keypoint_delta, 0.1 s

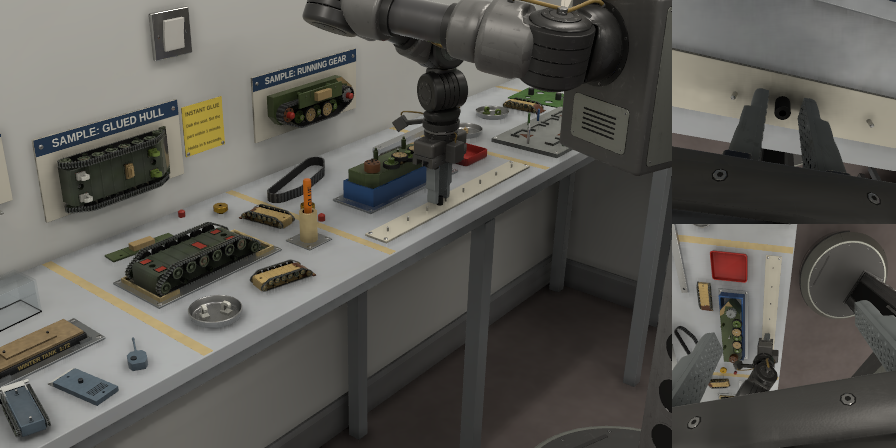R 427 187 1787, 0 100 0, 92 0 -40, 110. L 189 668 1575, 0 100 0, 67 0 74, 26. Base. Camera 694, -1 42 91, 100 2 0

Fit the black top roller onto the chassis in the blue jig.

R500500500 L500502500488500487512500513 B500500500
